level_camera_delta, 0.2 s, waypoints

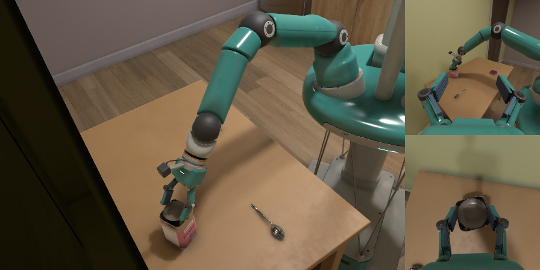R -146 761 541, -43 80 -42, -70 -1 71, 62. L 393 496 594, -95 7 29, 30 7 95, 96. Camera 890, -7 68 73, 100 10 0

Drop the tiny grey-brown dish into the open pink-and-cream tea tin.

R500501500500501500516 L500500500
